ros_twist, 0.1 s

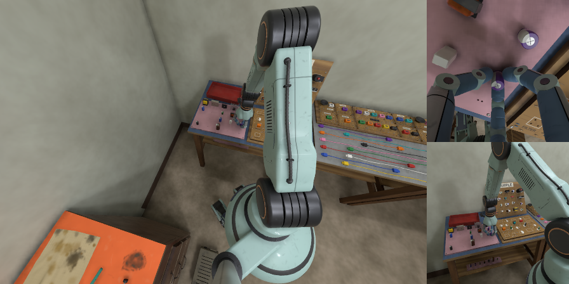R 381 -246 14, 0 0 -100, -74 -68 0, 14, tips 0 -16 146, 13 8 146, -12 7 146. Base. Head -32 61. Camera 29 175 728, 41 -26 -87, -53 -85 0

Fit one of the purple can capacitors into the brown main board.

twist: {linear: {x: 0.000, y: 0.000, z: 0.000}, angular: {x: 0.00, y: 0.00, z: 0.00}}
gripper: {position: 0.000}
thumb: {thumb_x: 0.000, thumb_y: 0.020, thumb_z: -0.021}
index: {index_x: -0.033, index_y: -0.022, index_z: -0.023}
middle: {middle_x: 0.033, middle_y: -0.012, middle_z: -0.026}
cmd_vel: {linear: {x: 0.000, y: 0.000}, angular: {z: 0.00}}
head: {pan: 0.00, tilt: 0.00}
